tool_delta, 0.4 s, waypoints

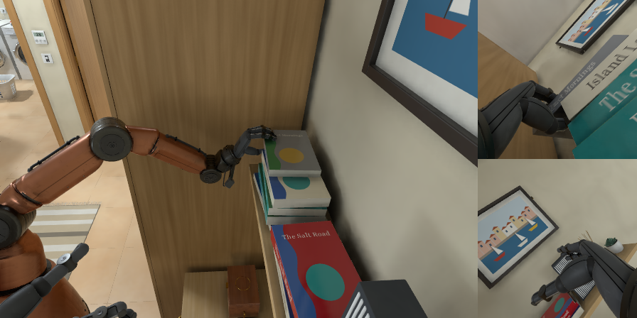R -127 263 158, 70 -17 69, 68 -12 -72, 81, tips 13 -10 103, 18 89 104, 3 90 105, -11 90 102. L 111 443 701, 100 -6 -2, 6 100 0, 23, tips 12 -17 104, 18 -52 106, 4 -52 106, -10 -53 102. Camera 558, 2 59 81, 100 -4 0

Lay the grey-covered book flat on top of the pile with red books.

R500500500 L500501500500500500480t503477493i500512495m500507496r500507499
